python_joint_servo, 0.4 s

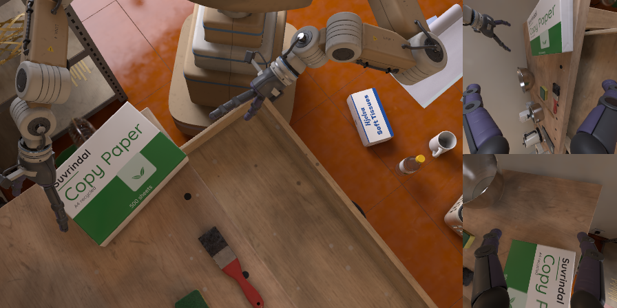R joints 118 11 -134 39 -50 17 -111, 710 -328 335, 64 -11 -76, -41 -89 -21, 126, tips 0 -74 146, 0 74 147. L joints 82 35 -58 128 -64 -33 120, 465 42 349, 62 -65 -44, -32 31 -90, 126, tips 0 102 126, 0 -102 129. Torso joints 372. Camera 771 95 1323, -23 -3 -97, -14 99 0
right.servo_j([2.067, 0.200, -2.336, 0.686, -0.868, 0.305, -1.944])
right.gripper.move(0.126)
right.move_thumb(0.000, -0.074, 0.146)
right.move_index(0.000, 0.074, 0.147)
left.servo_j([1.436, 0.608, -1.004, 2.226, -1.120, -0.568, 2.088])
left.gripper.move(0.126)
left.move_thumb(0.000, 0.102, 0.126)
left.move_index(0.000, -0.102, 0.129)
torso.move(0.372)

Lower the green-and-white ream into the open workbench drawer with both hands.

right.servo_j([2.123, 0.229, -2.315, 0.754, -0.883, 0.273, -1.935])
left.servo_j([1.450, 0.588, -0.955, 2.246, -1.187, -0.571, 2.127])
left.move_thumb(0.000, 0.103, 0.126)
torso.move(0.326)
